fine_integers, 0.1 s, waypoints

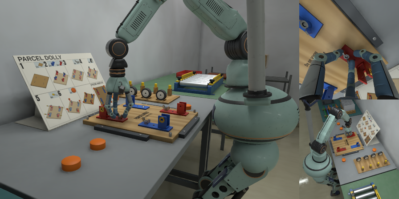R 381 333 846, -1 0 -100, 97 22 -1, 28, tips 0 -25 148, 18 11 147, -12 16 145. Base. Camera -85 1037 1114, 41 -88 -24, -90 -43 2
38145,33299,84634,-19554,-24531,142,2792,0,-2495,14790,1831,1071,14651,-1201,1565,14533,0,0,0

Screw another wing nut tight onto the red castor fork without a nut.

38006,33377,84613,-18547,-25314,107,2677,0,-1563,14454,1804,1023,14666,-2603,736,14767,9,-23,1
